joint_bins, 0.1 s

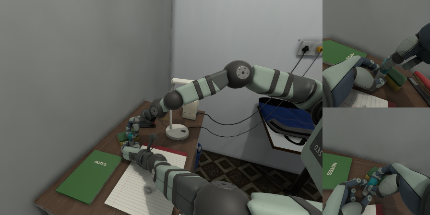R joints 110 -8 29 52 32 -9 26, 719 -42 76, 21 34 -92, 87 -50 1, 14, tips 15 23 104, 21 49 105, 7 51 104, -8 37 47. L joints 86 8 51 60 -10 30 16, 717 -35 40, 47 -82 -32, -86 -50 2, 16, tips 13 -23 104, 20 -52 106, 5 -52 106, -9 -36 47. Torso joints 772. Camera 409 381 497, 32 -82 -48, -93 -37 0

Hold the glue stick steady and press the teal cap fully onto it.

128 128 128 128 128 128 128 0 128 128 128 128 128 128 128 128 128 128 128 128 128 128 128 127 128 127 128 4 129 129 128 128 128 128 128 129 127 128 128 128 128
